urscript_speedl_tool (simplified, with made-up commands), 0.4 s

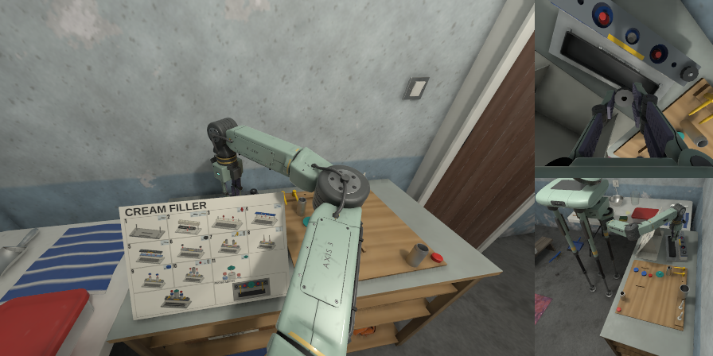R -128 432 525, 0 100 0, 66 0 75, 27. Base. Head -9 34. Camera 1361, 0 55 83, 100 0 0

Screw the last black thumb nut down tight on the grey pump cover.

speedl(in_tool([0.196, -0.116, -0.007, -0.01, -0.02, -0.99]), a=5)
rq_move(216)
set_base([0.000, 0.000, 0.000])
set_head([0.00, 0.00])
